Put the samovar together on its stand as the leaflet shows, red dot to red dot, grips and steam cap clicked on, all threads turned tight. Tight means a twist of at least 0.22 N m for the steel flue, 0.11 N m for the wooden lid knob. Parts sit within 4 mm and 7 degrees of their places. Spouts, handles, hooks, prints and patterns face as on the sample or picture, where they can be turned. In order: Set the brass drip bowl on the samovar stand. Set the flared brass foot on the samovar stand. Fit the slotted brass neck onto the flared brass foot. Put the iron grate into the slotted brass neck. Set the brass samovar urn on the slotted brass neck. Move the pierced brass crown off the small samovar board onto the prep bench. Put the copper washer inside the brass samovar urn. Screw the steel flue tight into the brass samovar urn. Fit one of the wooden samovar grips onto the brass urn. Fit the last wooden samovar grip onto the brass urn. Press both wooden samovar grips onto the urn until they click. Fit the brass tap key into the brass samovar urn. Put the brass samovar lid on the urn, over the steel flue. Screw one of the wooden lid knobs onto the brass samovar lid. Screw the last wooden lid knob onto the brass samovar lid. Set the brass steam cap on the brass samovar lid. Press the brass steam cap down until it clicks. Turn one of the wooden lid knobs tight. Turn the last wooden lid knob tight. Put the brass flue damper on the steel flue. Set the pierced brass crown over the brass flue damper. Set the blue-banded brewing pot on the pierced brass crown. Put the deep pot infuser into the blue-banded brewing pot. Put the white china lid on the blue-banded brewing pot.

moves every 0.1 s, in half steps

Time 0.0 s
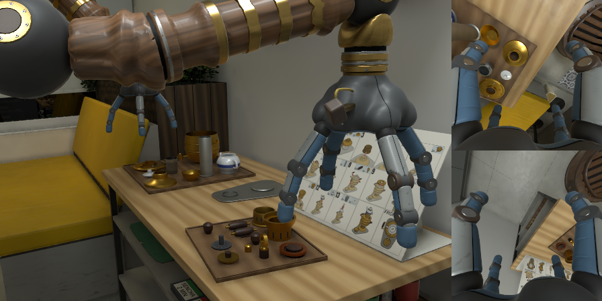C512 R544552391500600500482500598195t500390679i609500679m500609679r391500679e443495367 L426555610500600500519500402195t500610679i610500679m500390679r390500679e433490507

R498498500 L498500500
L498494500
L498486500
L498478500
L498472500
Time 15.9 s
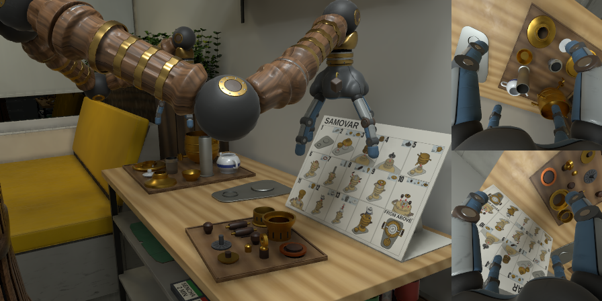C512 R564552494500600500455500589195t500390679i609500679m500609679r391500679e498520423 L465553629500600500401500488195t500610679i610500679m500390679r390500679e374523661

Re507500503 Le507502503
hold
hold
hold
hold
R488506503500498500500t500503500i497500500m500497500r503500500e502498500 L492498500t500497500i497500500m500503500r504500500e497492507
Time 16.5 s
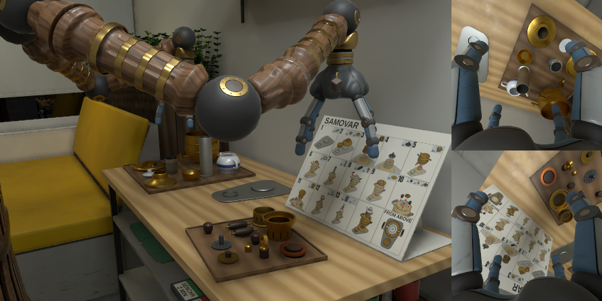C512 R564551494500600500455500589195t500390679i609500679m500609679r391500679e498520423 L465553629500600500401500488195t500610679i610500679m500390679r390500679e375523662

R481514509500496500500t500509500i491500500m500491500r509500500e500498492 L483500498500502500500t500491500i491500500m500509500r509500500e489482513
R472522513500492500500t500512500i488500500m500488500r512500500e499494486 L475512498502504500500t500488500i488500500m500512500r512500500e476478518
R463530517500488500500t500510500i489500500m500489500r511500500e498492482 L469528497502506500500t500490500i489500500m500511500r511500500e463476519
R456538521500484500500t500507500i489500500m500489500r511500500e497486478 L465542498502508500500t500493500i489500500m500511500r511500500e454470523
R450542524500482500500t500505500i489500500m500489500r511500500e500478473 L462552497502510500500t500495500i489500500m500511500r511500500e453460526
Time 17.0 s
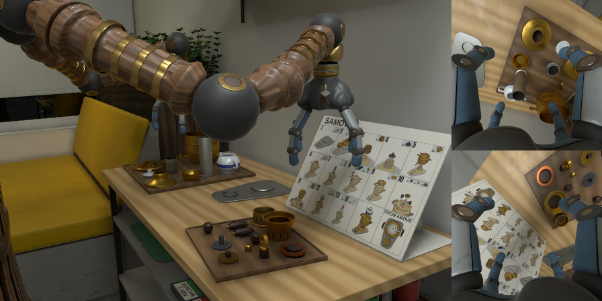C512 R556559498500600499447501585170t500405679i594500679m500594679r406500679e497518418 L459559628501600502400501493170t500595679i594500679m500406679r406500679e366517667

R445546527502478500500t500505500i489500500m500489500r511500500e502474475 L468564495502512500500t500495500i489500500m500511500r511500500e460456524
R443550528502474501500t500506500i489500500m500489500r511500500e505472478 L478570495501514498500t500494500i489500500m500511500r511500500e474478512
R441552528500472502500t500508500i489500500m500489500r511500500e505478488 L496572493501514498500t500492500i489500500m500511500r511500500e493506497
R441552528500472502500t500508500i489500500m500489500r511500500 L514570490502514500500t500492500i489500500m500511500r511500500
R443550528502474501500t500509500i489500500m500489500r511500500 L526562490502512500500t500491500i488500500m500512500r512500500
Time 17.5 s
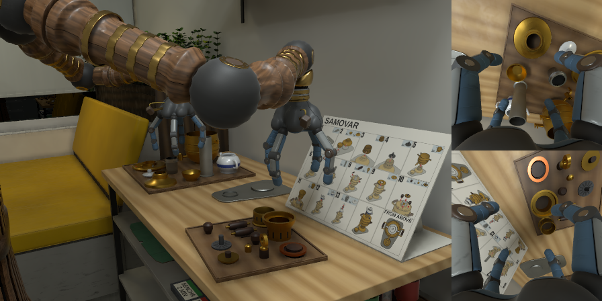C512 R541573506500600499428501569142t500415679i577500679m500577679r423500679e497514413 L456579627502600504400501506142t500585679i577500679m500423679r423500679e361514669

R443550528502474500500t500509500i489500500m500489500r511500500 L532554488504510499500t500491500i488500500m500512500r512500500
R444548526500476500500t500509500i488500500m500488500r512500500e496520511 L529546491504508499500t500491500i488500500m500512500r512500500
R448544525500480500500t500509500i488500500m500488500r512500500 L523542493501508498500t500491500i488500500m500512500r512500500
R456540523500484500500t500509500i488500500m500488500r512500500 L517536494t500491500i488500500m500512500r512500500
R463536519500486502500t500511500i487500500m500487500r513500500 L511528495501502498500t500489500i495500500m500505500r505500500
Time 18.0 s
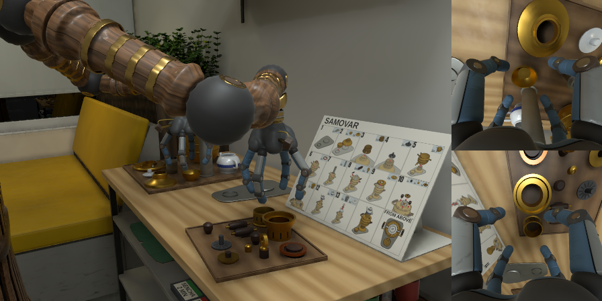C512 R527587514501600499415501553110t500430679i559500679m500559679r441500679e495520415 L464592625502600506401502513109t500570679i559500679m500441679r441500679e367519666

R470532513500490502500t500512500i489500500m500489500r511500500 L505522497502502500500t500488500i494500500m500506500r506500500
R478530509502494500500t500512500i494500500m500494500r506500500 L504518499t500488500e510500498
R485524506t500513500i497500500m500497500r503500500 Lt500498499i496500499m500504499r504500499
R492516502500498500500t500502499i496500499m500496499r504500499 L498500499t500494498i488500497m500512497r511500497
R496508499t500506498i489500497m500489497r511500497 Lt500495500i499500500m500501500r501500500
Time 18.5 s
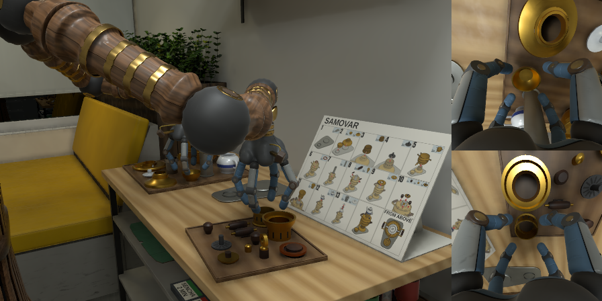C512 R522594516500600500412500547082t500447679i548500679m500549679r451500679e493524416 L465596625502600507401502514089t500557678i551500678m500449678r449500678e369520665

Rt500504500i500500499m500499500r501500500 Lt500493499i494500499m500506499r506500499
Rt500507499i494500498m500494498r506500498 Lt500501501i505500501m500495501r495500501
Rt500499500i505500501m500505501r495500501 Lt500500501r496500501
Rt500500501
Rt500500501 Lt500499500
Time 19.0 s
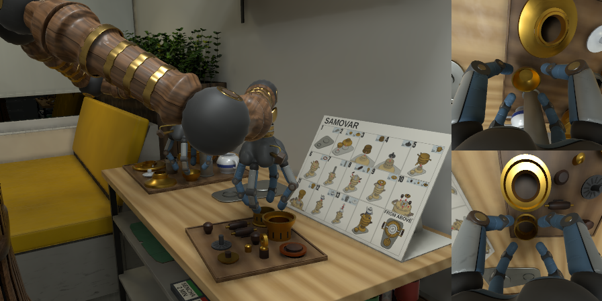C512 R522595516500600500412500547074t500451678i545500678m500544678r456500678e493524416 L465596625503600507401502514085t500553679i551500678m500449678r448500679e369520665

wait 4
L500498500
R498498500
hold
hold
hold
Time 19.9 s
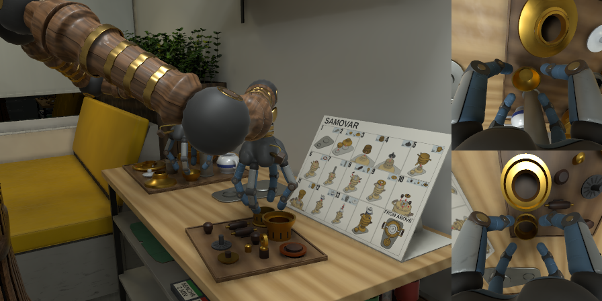C512 R522595517500600500412500547076t500452679i548500678m500548679r452500679e493524416 L465596625503600507401502514085t500553679i552500678m500448678r448500679e369520665

R498514500 L500510500
R499528502 L502522500
R499532502 L500526500
R500528500t500503500i498500500m500498500r502500500 L498524500t500497500i498500500m500502500r503500500
R498518500t500509500i493500500m500492500r508500500 L498516499t500492500i492500500m500508500r509500500
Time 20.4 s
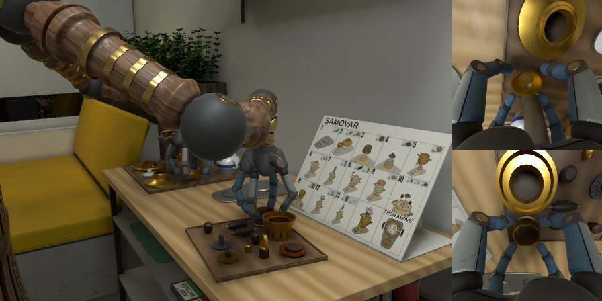C512 R522601517500600500412500547075t500453679i547500678m500547679r453500679e492527417 L465601625502600506401501514084t500552679i552500678m500448678r448500679e369522664

R498508499t500512500i489500500m500489500r511500500 L498508499500500498500t500488500i489500500m500511500r512500500
R498502499t500505500i489500500m500490500r510500500 Lt500493500i489500500m500511500r506500500
Rt500505500i496500500m500495500r505500500 Lt500496499i495500499m500505499r506500498
Rt500501500m500499500r501500500 Lt500491497i488500496m500512496r514500495
Rt500507498i493500497m500492497r508500497 Lt500485494i481500492m500519492r522500491
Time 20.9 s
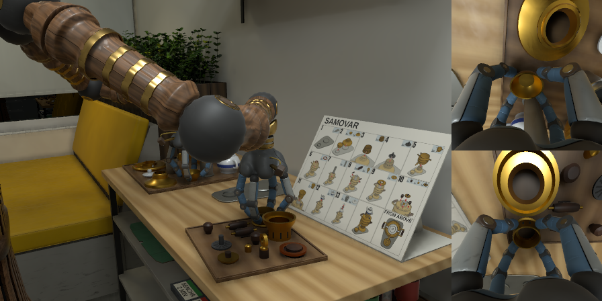C512 R522603517500600500412500547056t500462679i538500679m500538679r462500679e491527418 L465603625503600506401502514065t500542679i542500679m500458679r458500678e368523663

Rt500512495i484500493m500484493r516500493 Lt500485494i480500492m500520492r522500492
Rt500516493i478500490m500478490r522500490
Lr520500492
Rr520500491
Ri480500492
hold
L500496498
L499484496
L497472488
L492470467
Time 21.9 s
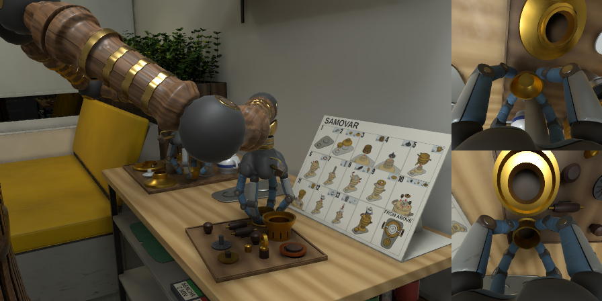C512 R522603517500600500412500547052t500464679i536500678m500536678r464500678e491528418 L465600624503600506401502514061t500540678i541500678m500459678r460500678e369522664

L486478442
L484488422e528510489
L482494408e537516483
L487496402e542524476
L493498403e550526470
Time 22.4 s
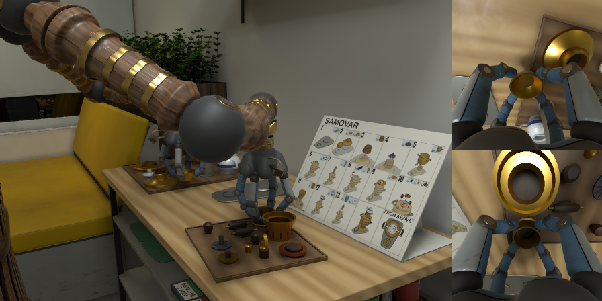C512 R522603517500600500412500547052t500464679i536500678m500536678r464500678e491528418 L462596602503600507401503514061t500540678i541500678m500459678r460500678e376526660

L513498407e565522464
L535498416e581518458
L560498434e586510457
L581498458e585500459
L591496478e578490463
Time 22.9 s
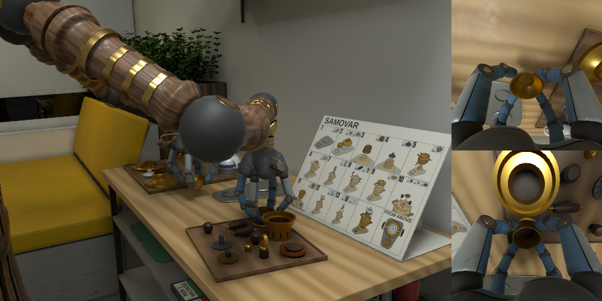C512 R522603517500600500412500547052t500464679i536500678m500536678r464500678e491528418 L472596583503600507401502514061t500540678i541500678m500459678r460500678e397529649

L590496491e570484467
L583498497i481502492e561484471
L571500497e551486473
L557504499
L546508502
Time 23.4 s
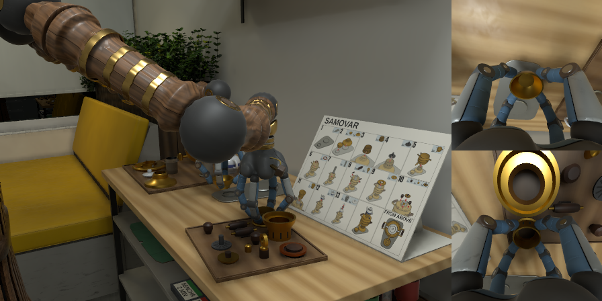C512 R522603517500600500412500547052t500464678i536500678m500536678r464500678e491528418 L496597580502600506401501514061t500540678i541500678m500459678r460500678e413526641

L528512504
L513512503
L502508501
hold
R498498500
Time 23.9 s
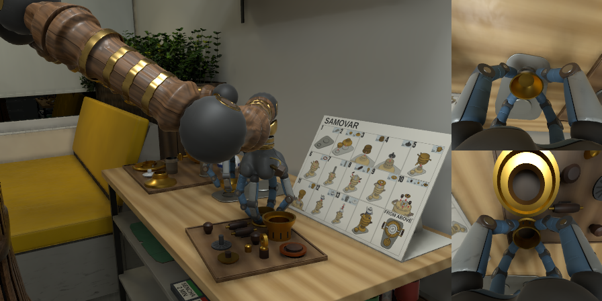C512 R522603517500600500412500547052t500464678i536500678m500536678r464500678e491528417 L501600580503600506401502514061t500540678i541500678m500459678r460500678e415526638

hold
hold
Ri481501491r520501491
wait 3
L497502503
L497508503499500502500
L496510501
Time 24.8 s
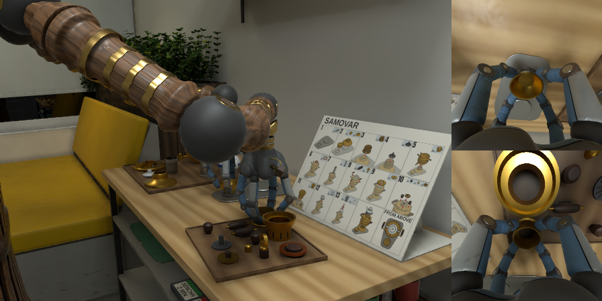C512 R522603517500600500412500547052t500464678i536500678m500536678r464500678e491528417 L500601580502600506401501514061t500540678i541500678m500459678r460500678e415527638

L496510501
L496510501
L498508500
L498504500
hold
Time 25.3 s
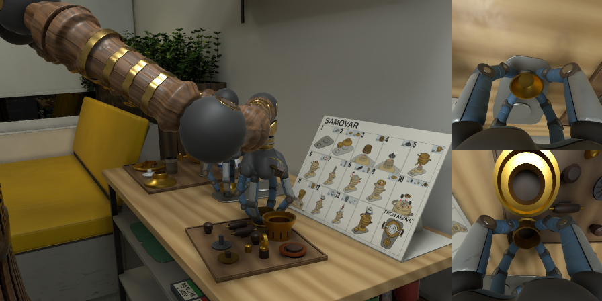C512 R522603517500600500412500547052t500464678i536501678m500536678r464500678e491528417 L500604580502600506401501514061t500540678i541500678m500459678r460500678e415528638

hold
L498498500t500493498i490501497m500510497r510500497
L498496500t500500499i499500500m500501500r501500500
Lt500501500i501500500m500499500r499500500
L498496500t500501500i501500500m500499500r499500500
Lt500501500i502500500m500498500r498500500
Lt500502500i502500500m500498500r498500500
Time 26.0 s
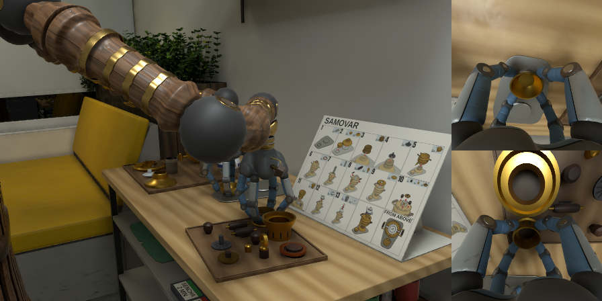C512 R522603517500600500412500547052t500464678i536501678m500536678r464500678e491528417 L500603580502600506401501514066t500543678i543500678m500457678r457500679e415528638

Lt500509500i509500500m500491500r491500500
L498496500t500510500i509500500m500490500r490500500
L498484500i508500500
L496468501
L487456507t500501500r498500500e501478514
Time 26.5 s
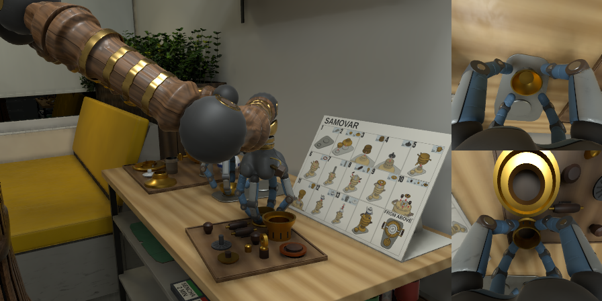C512 R522603517500600500412500547052t500464678i536501678m500536678r464500678e491528417 L500600580502600506401501514087t500553678i553500678m500447678r447500679e415526638

L473450515499500502500t500498500i498500500m500502500r503500500
L448462531t500496500i496500500m500504500r505500500
Rt500515493i481501492m501479491r520502491 L424480545498500500500
L413490551498500500500t500496500i496500500m500504500r504500500e419508550
L412494552497500503500t500498500i496500500m500504500r504500499e419504548
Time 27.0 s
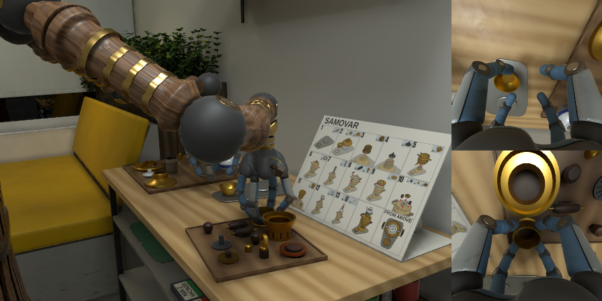C512 R522603517500600500412500547052t500465678i536501678m500536678r464501678e491527417 L488591588502600504401501514080t500549678i550500678m500450678r451500679e401525649

L412496552t500488497i483500495m500517495r518500495e416504543
L413496551499500502500t500499500i498500500m500502500r502500500e410504538
L413496551499500502500t500490497i487500496m500513496r513500496e409500534
L412496552497500503500t500505502i508500503m500492503r491500503e406496530
L412496552t500505502e406494526
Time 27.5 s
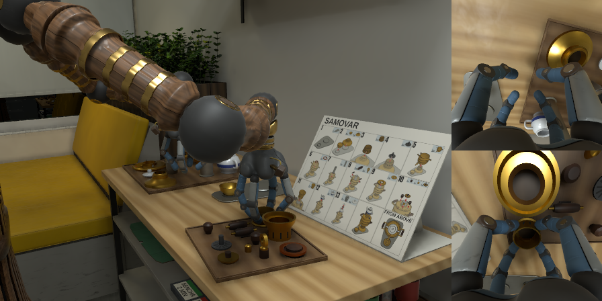C512 R522603517500600500412500547052t500465678i536501678m500536678r464501678e491528417 L462590603501600502401501514059t500540677i538500676m500462676r463500676e374526660

L415496549499500502500i509500503m500491503e407492522
L422498545e415490516
L432500541499500502500e425488512
L444504532
L455508525499500502500
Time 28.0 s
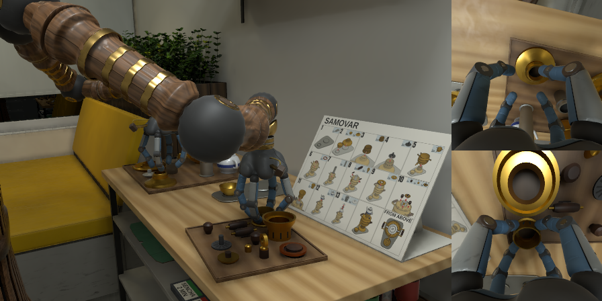C512 R522603517500600500412500547052t500465678i536501678m500537678r464501678e491528418 L442590615501600500401501514074t500547679i547500679m500453679r453500679e350523665

L469512518
L481514509
L492510502
hold
hold
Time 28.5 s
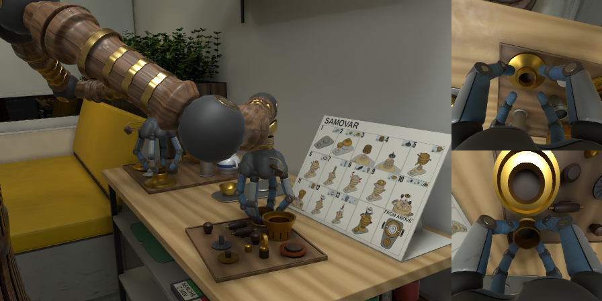C512 R522603517500600500412500547052t500465678i536501678m500537678r464501678e491528418 L437593618500600500401500514074t500547679i547500679m500453679r453500679e344523665

L498498499
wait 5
L500498498
hold
L500500498
hold
hold
L500512498
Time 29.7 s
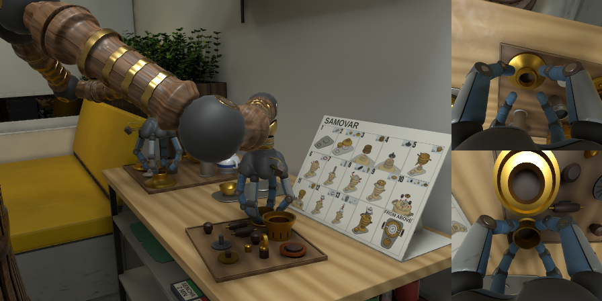C512 R522603517500600500412500547052t500465678i536501678m500537678r464501678e491528418 L437593618500600500401500514074t500547679i547500679m500453679r453500679e344524665

L500524498
L498530499
L498528499t500497500i497500500m500503500r503500500
Rt500514494i481502492m500478490 L498518499t500491500i491500500m500509500r509500500
L498508499t500497500i498500500m500502500r502500500
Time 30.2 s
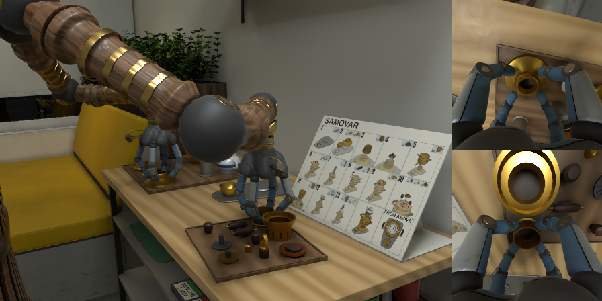C512 R522603517500600500412500547052t500465678i536501678m500537678r464501678e491528418 L438600617500600500401500514068t500543679i544500679m500456679r456500679e344526663

Lt500491497i487500496m500513496r513500496
Lt500497500i497500500m500503500r503500500
Lt500496501i497500501m500504501r504500501
Lt500499500i499500500m500501500r503500499
Lt500488494i481500491m500519491r519500491
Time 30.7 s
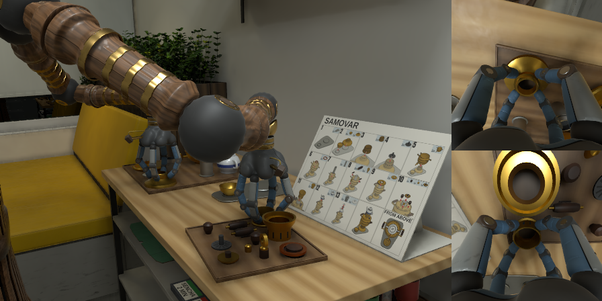C512 R522603517500600500412500547052t500465678i536501678m500537678r464501678e491528418 L437601618500600500401500514054t500537678i537500678m500463678r463500678e344526663

Lt500478488i467500482m500532482r533500482
Lt500475487i463500479m500536479r537500479
Lt500476487i463500479m499536479r537500479
Lt500476487
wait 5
L498494500
hold
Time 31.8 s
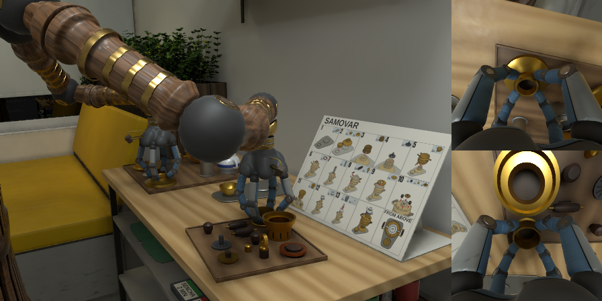C512 R522603517500600500412500547052t500465678i536501678m500537678r464501678e491528418 L437600618500600500401500514050t500535677i535500677m501465677r465500677e343526663

L500496498
hold
L500490498
L501476498
L517466494
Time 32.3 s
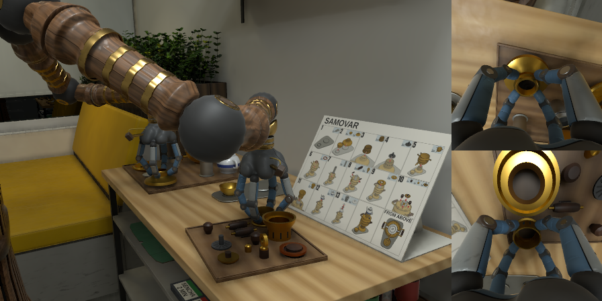C512 R522603517500600500412500547052t500465678i536501678m500537678r464501678e491528418 L438597618500600500401500514050t500535677i535500677m500465677r465500677e344526663

L540466486
L564472483
L583478478e598496497
L591482474e605494492
L592484474e604496486
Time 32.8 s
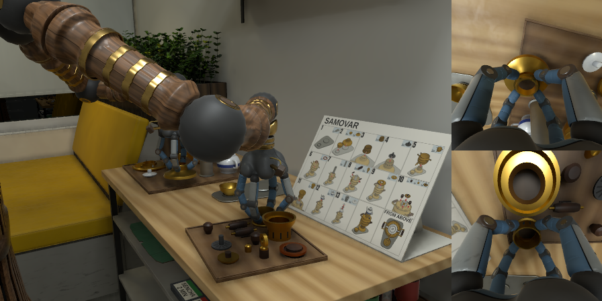C512 R522603517500600500412500547052t500465678i536501678m500537678r464501678e491527418 L459592612499600500401499514050t500535677i535500677m500465677r465500677e366525663

L592486474e601494482
L592484474e598490479
L593484476e595486475
L593484478e592484472
L591484476e589482469
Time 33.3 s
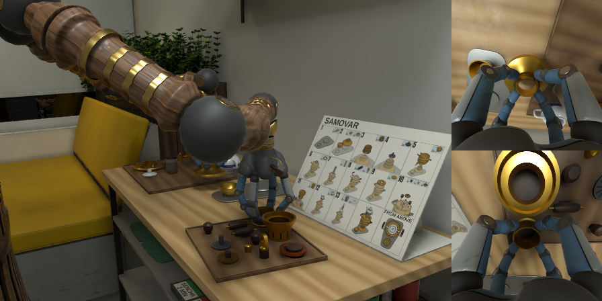C512 R522603517500600500412500547052t500465678i536501678m500537678r464501678e491528418 L486589605499600499401499514050t500535677i535500677m500465677r465500677e392522656

L591484476501500498500e588478465
L593484478e587478459
L593486478e584478455
L591490478i463501478m498536479r537499478e581478452
L590496479e578478447
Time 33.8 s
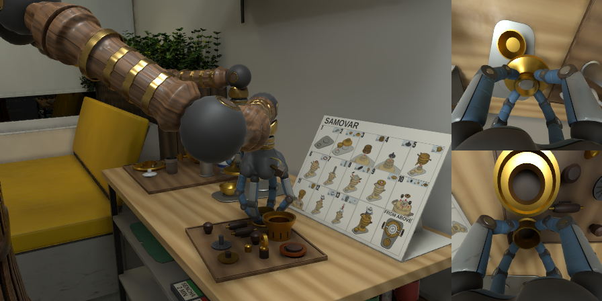C512 R522603517500600500412500547052t500465678i536501678m500537678r464501678e491528417 L510586599499600500401499514050t500535677i535500677m500465677r465500677e416516644

L582506481e569484445
L568518484e557490447
L551528488e543498455
L532532497e529506464
L516530500e515508476
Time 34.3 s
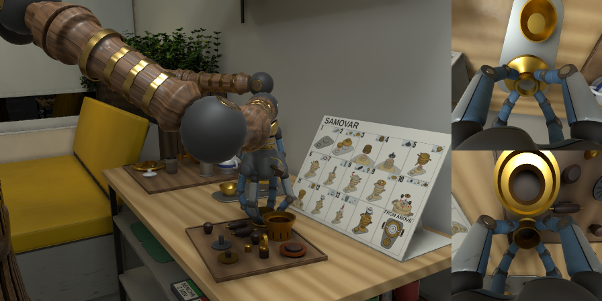C512 R522603517500600500412500547052t500465678i536501678m500537678r464501678e491527417 L528594594499600500401499514050t500535677i535500677m500465677r465500677e430514631

L505522503e507508486
L499512504e504506493
L496504501
hold
hold
hold
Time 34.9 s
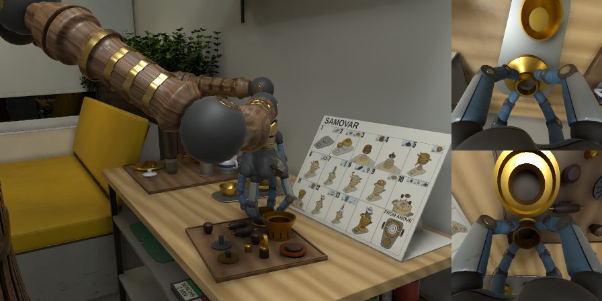C512 R522603517500600500412500547052t500465678i536501678m500537678r464501678e491528417 L528597594500600500401500514050t500535677i535500677m500465677r465500677e431515630

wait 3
L497496503
hold
hold
Rm501477489r519501492 Li463502479r537498479
hold
hold
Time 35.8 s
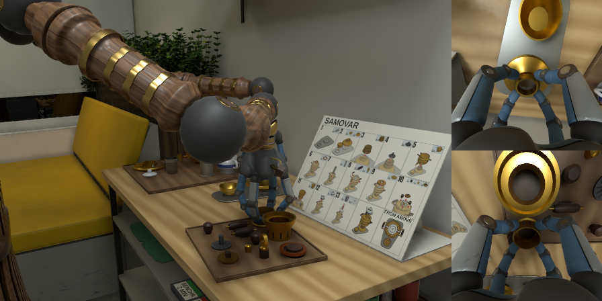C512 R522603517500600500412500547052t500465678i536501678m500536678r464501678e491528417 L528597594500600500401500514050t500535677i535500677m500465677r465500677e431515630

L496502501501500498500
L496508499503500497500
L496510499
L498508499
L498508500
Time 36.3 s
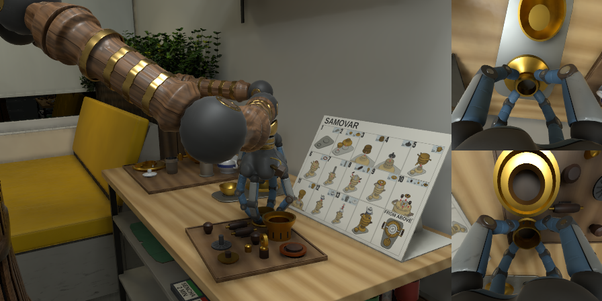C512 R522603517500600500412500547052t500465678i536501678m500536678r464501678e491528417 L528599594501600502401501514050t500535677i535500677m500465677r465500677e430517629

L496506501
L496502501
hold
hold
Lt500487494i480501491m498519491r520499491
Lt500501500i499500500m500501500r501500500
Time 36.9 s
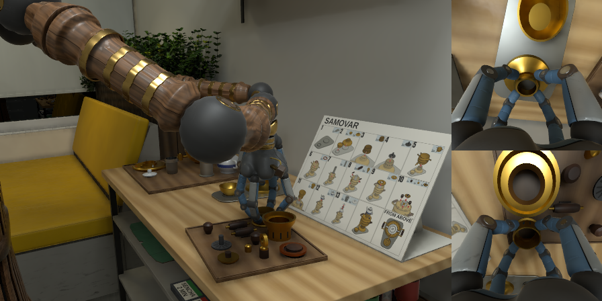C512 R522603517500600500412500547052t500465678i536501678m500536678r464501678e491528417 L528601594501600501401501514050t500535677i535500677m500465677r465500677e430517629

Li501500500m500499500r499500500
L498496500t500501500i501500500m500499500r499500500
Lt500501499i502500499m500499499r499500499
R498496500 L498494500t500502500i502500500m500498500r498500500
R497484503 L496482501t500507500i507500500m500492500r493500500
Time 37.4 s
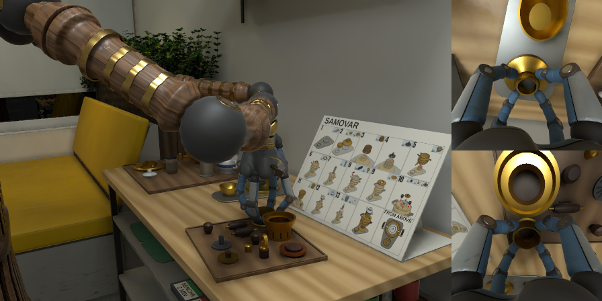C512 R522603517500600500412500547052t500465678i536501678m500536678r464501678e491528417 L529601594501600502401501514056t500538677i538500677m500462677r461500678e430517629

R498470511 L496464501t500507501i507500501m500492501
R500466533 L496446501i506500501m500494501r495500501e505472511
R501468557 L495432505t500504501i505500501m500495501r495500501
R502476580 L490416517500502500500t500509501i509500501m500491501r491500501
R503482592 L484410526498504500500t500513501i514500501m500486501r486500501
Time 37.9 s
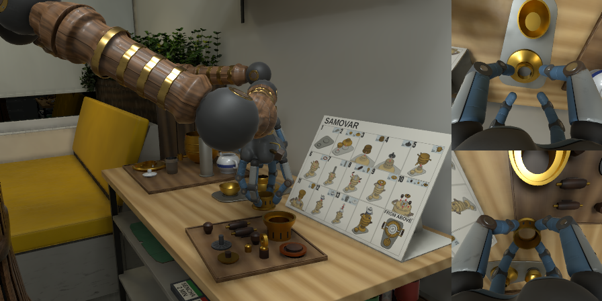C512 R523595531500600500412500547052t500465678i536501678m500536678r464501678e497525428 L527582596502600502401501515081t500551679i550500679m500450679r450500679e430510634

R503484598e530486594 L475412541498504500500t500516500i517500500m500483500r483500500
R505484598e528482594 L463424554500504502500t500517500i518500500m500482500r482500500
R505484598e523484595 L457438570500504502500t500518500i518500500m500482500r482500500e464472548
R505484598e517484597 L453456579498504500500t500518500i518500500m500482500r482500500e454480550
R505484598e511482598 L450470584498504500500t500517500i518500500m500482500r482500500e449488547
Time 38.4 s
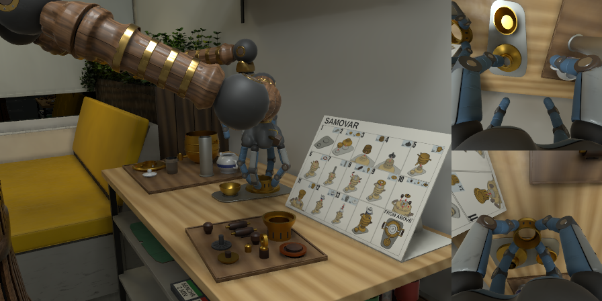C512 R525592559499600499412500547052t500465678i536501678m500536678r464501678e504521454 L517565614502600501402502519136t500579679i577500679m500423679r423500680e419503648

R505484598e507480599 L447482587499506502500t500517500i518500500m500482500r482500500e447494543
R504484596e503478598 L447488587500506502500t500515500i516500500m500484500r484500500e446496540
R505484591e498478595 L447492587500504502500r490500499e447496535
R503486583e494480588 L448492586500504502500e446494531
R503490571e490482578 L448490586500504502500e448496531
